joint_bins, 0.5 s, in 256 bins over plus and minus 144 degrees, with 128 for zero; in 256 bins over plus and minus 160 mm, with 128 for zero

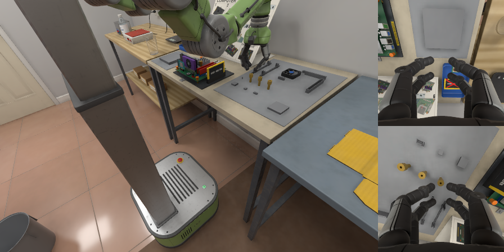R joints -10 -7 36 78 129 137 25, 471 -126 871, -1 0 -100, -39 92 1, 21, tips 19 -19 146, 18 19 146, -18 19 147, -18 -19 147. L joints 28 -11 67 54 125 142 5, 460 398 952, 0 0 -100, 4 100 0, 28, tips 18 22 146, 18 -22 147, -18 -23 147, -18 22 146. Torso joints 777. Base. Camera -132 -549 1193, 37 65 -66, 80 -59 -13

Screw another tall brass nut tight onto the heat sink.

128 128 127 128 129 127 129 43 128 128 128 128 128 128 128 128 128 128 128 128 128 128 128 128 128 128 128 56 128 128 128 128 128 128 128 128 128 128 128 128 128 128 128 128
